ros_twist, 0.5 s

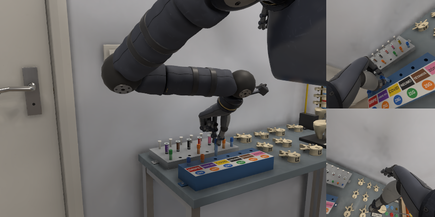R 529 -205 438, 0 0 -100, 100 0 0, 96, tips 15 -12 123, 21 106 124, 4 106 125, -13 107 122, -28 104 102. L 434 51 82, 6 1 -100, -98 -17 -6, 1, tips 15 -35 125, 16 -57 127, 6 -44 66, -10 -42 59, -22 -40 54. Camera -328 466 367, 93 -30 -21, -31 -95 -2

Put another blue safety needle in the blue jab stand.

right_twist: {linear: {x: 0.000, y: 0.000, z: 0.000}, angular: {x: 0.00, y: 0.00, z: 0.00}}
right_gripper: {position: 0.096}
right_thumb: {thumb_x: 0.000, thumb_y: 0.000, thumb_z: 0.000}
right_index: {index_x: 0.000, index_y: 0.000, index_z: 0.000}
right_middle: {middle_x: 0.000, middle_y: 0.000, middle_z: 0.000}
right_ring: {ring_x: 0.000, ring_y: 0.000, ring_z: 0.000}
right_little: {little_x: 0.000, little_y: 0.000, little_z: 0.000}
left_twist: {linear: {x: 0.004, y: 0.004, z: -0.025}, angular: {x: -0.03, y: 0.03, z: 0.00}}
left_gripper: {position: 0.000}
left_thumb: {thumb_x: 0.000, thumb_y: 0.000, thumb_z: 0.000}
left_index: {index_x: 0.000, index_y: 0.000, index_z: 0.000}
left_middle: {middle_x: 0.000, middle_y: 0.000, middle_z: 0.000}
left_ring: {ring_x: 0.000, ring_y: 0.000, ring_z: 0.000}
left_little: {little_x: 0.000, little_y: 0.000, little_z: 0.000}
